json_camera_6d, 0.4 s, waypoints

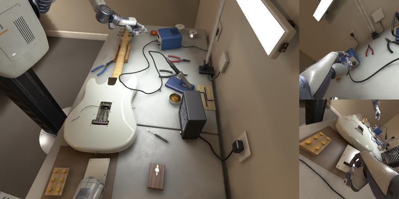R -204 338 596, 0 61 80, 5 -80 60, 10, tips 18 30 106, 18 65 108, 6 44 65, -10 43 57, -21 41 52. L -77 -390 1031, 37 50 79, -90 40 16, 0, tips 33 -78 94, 29 -110 121, 5 -40 64, -10 -37 59, -22 -37 54. Base. Camera 716, 0 -61 -79
{"right": {"position": [-0.204, 0.338, 0.596], "rotation": [-0.999, -0.034, 0.030, 0.045, -0.795, 0.604], "gripper": 0.010, "thumb": [0.018, 0.030, 0.106], "index": [0.018, 0.065, 0.108], "middle": [0.006, 0.044, 0.065], "ring": [-0.010, 0.043, 0.057], "little": [-0.021, 0.041, 0.052]}, "left": {"position": [-0.077, -0.390, 1.031], "rotation": [0.237, 0.769, -0.594, -0.900, 0.404, 0.165], "gripper": 0.000, "thumb": [0.033, -0.078, 0.094], "index": [0.029, -0.110, 0.121], "middle": [0.005, -0.040, 0.064], "ring": [-0.010, -0.037, 0.059], "little": [-0.022, -0.037, 0.054]}, "base": [0.000, 0.000, 0.000]}

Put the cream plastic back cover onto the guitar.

{"right": {"position": [-0.204, 0.336, 0.593], "rotation": [-0.999, -0.036, 0.029, 0.046, -0.796, 0.603], "gripper": 0.000, "thumb": [0.018, 0.033, 0.105], "index": [0.018, 0.061, 0.106], "middle": [0.006, 0.044, 0.065], "ring": [-0.011, 0.043, 0.057], "little": [-0.021, 0.041, 0.053]}, "left": {"position": [-0.077, -0.390, 1.031], "rotation": [0.237, 0.769, -0.593, -0.900, 0.404, 0.165], "gripper": 0.000, "thumb": [0.033, -0.078, 0.095], "index": [0.029, -0.111, 0.121], "middle": [0.005, -0.040, 0.064], "ring": [-0.010, -0.037, 0.059], "little": [-0.022, -0.037, 0.054]}, "base": [0.000, 0.000, 0.000]}
